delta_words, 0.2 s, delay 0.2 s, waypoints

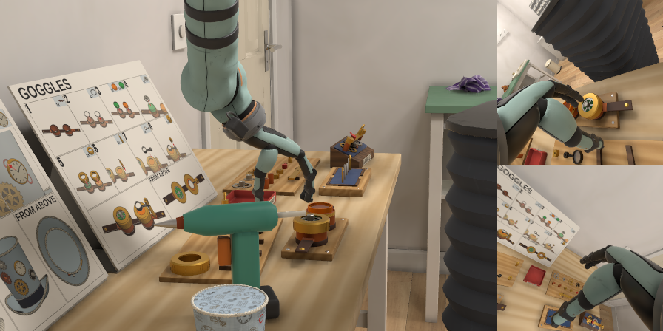R 128 -33 1240, 0 100 0, -81 0 58, 81, tips 13 -10 103, 18 89 104, 3 90 105. L 43 286 1042, 0 100 0, -92 0 -40, 63, tips 13 -2 105, 20 -77 105, 5 -77 105. Camera 374, -1 22 98, 100 3 0

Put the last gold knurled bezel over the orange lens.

R left 1 near 1 tipaway 0 L left 78 down 15 near 39 ccw 1t500500500i500500500m500500500
